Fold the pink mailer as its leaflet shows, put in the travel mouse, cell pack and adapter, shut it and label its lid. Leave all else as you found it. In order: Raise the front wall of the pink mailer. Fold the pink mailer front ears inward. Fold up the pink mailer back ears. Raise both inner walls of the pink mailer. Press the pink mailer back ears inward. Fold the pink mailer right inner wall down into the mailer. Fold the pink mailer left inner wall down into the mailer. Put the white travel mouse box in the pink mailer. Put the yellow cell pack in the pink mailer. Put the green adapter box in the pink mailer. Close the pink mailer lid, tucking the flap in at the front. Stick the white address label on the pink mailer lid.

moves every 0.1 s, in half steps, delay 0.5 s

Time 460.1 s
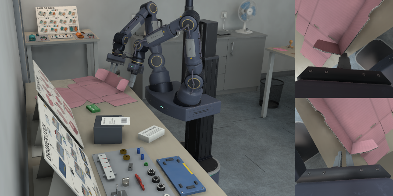C521 R446659762475595483404474495016e503565826 L478659713475595482541527587000e553564694

R494498519504480503500 L519452510498510501513
R493498515505476502514 L514442513496518502500
R491498512505474502525 L509442516495524503514
R492498514504474503500 L496452523493526504500
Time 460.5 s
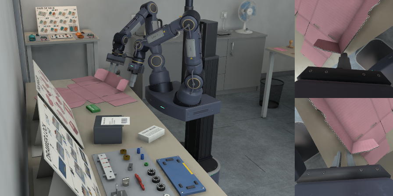C521 R445659763475595483404474495016e503565826 L479658713475595482541527587000e554564694

R492498514503474501508 L481464531493528504507
R492498514503474501500 L466480537493528504500
R492498514505474502508 L456494536493528504506
R492498514505476502500 L452504533495528503500
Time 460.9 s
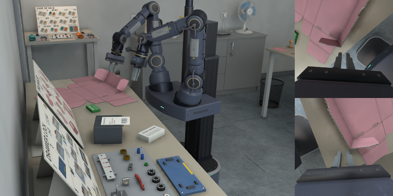C521 R444658767476595482405473481021e506565826 L482648715473595483548529583019e562563693

R493498513505476502500 L452506533495528503507
L454508532493526504500
R499498503500494500500 L458508532493524504500
L473504522497516504500
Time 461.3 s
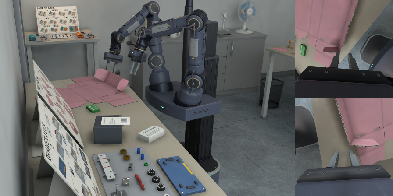C521 R442658769479596480411473463039e506565826 L477642722467593484562534570033e562563693

L489500508499508503500
hold
hold
hold
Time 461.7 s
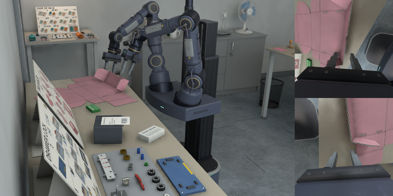C521 R441658772481596480417474451041e506565826 L466644729462592487575539554040e551564697

hold
hold
hold
L504498500
hold
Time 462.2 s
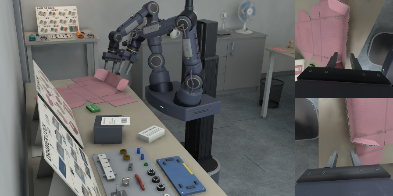C521 R441658772481596480417474451041e506565826 L465644730461591488576540551040e549564697

hold
L502500499
L501506502497500504495
L502516504492500511500
L501522506487498518490
L501526506486498521500
L496528502488498516500
L492532493
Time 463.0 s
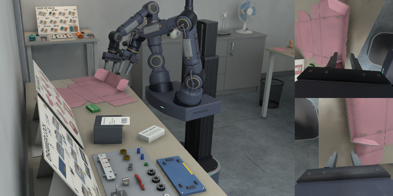C521 R441658772481596480417474451041e506565826 L465644730460591488576540551040e550564697

L486532487
L483532486
L487526489501500502500
L494514494
